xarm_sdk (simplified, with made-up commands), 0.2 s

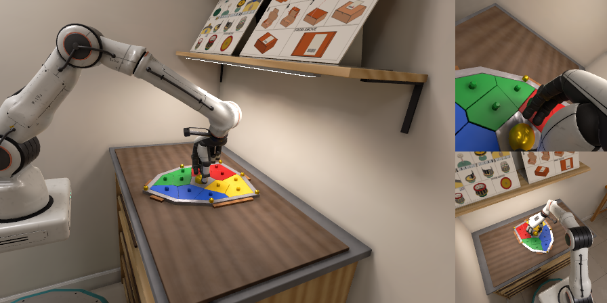R 626 -30 57, 0 2 -100, 12 99 2, 52, tips 22 29 177, 34 103 178, 9 103 178, -14 57 94, -30 55 84. Base. Camera 254 -886 482, 46 83 -33, 89 -45 9
arm.set_servo_cartesian([625.5, -29.6, 56.6, 178.6, 0.0, 172.9])
arm.set_gripper_position(326)
arm.move_thumb(21.7, 29.5, 177.1)
arm.move_index(34.1, 102.8, 178.2)
arm.move_middle(8.5, 103.3, 178.0)
arm.move_ring(-14.3, 56.9, 93.8)
arm.move_little(-30.0, 55.3, 84.4)
base.move(0.0, 0.0, 0.0)

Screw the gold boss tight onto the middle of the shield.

arm.set_servo_cartesian([624.4, -29.6, 53.7, 178.6, 0.0, 172.9])
arm.set_gripper_position(265)
arm.move_thumb(21.7, 35.5, 177.1)
arm.move_index(34.1, 96.7, 178.2)
arm.move_middle(8.6, 98.3, 178.0)
arm.move_ring(-14.4, 57.5, 93.2)
arm.move_little(-29.8, 55.8, 84.1)
